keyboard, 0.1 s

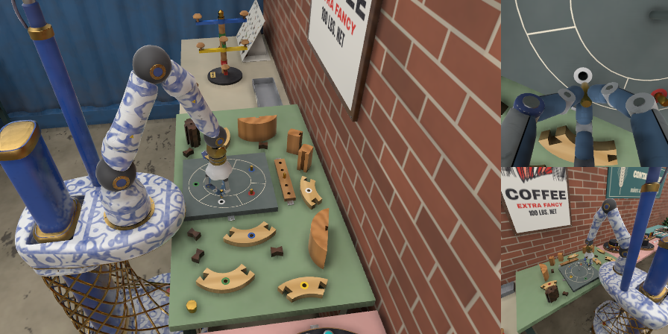R -123 987 972, 1 100 0, 99 -1 12, 6, tips 0 -10 146, 11 6 146, -10 5 146. Base. Camera 1068, -1 67 74, 100 2 0

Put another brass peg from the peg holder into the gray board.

> f5 x6
